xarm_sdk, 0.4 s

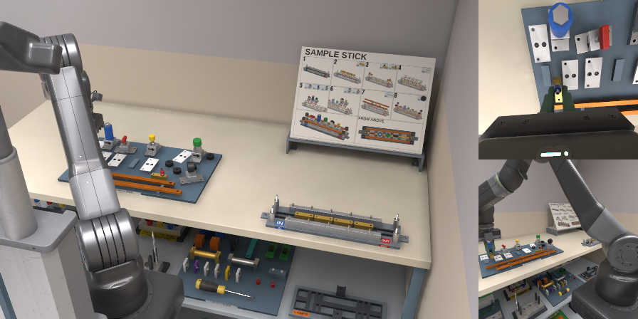R 549 335 65, 0 0 -100, 0 -100 0, 13. Base. Camera -699 -518 933, 81 23 -54, 26 -96 -1
arm.set_servo_cartesian([548.8, 335.0, 65.3, 179.9, 0.3, 0.1])
arm.set_gripper_position(101)
base.move(0.0, 0.0, 0.0)

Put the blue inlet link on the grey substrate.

arm.set_servo_cartesian([531.3, 236.7, 111.5, 180.1, 0.2, 13.3])
arm.set_gripper_position(0)
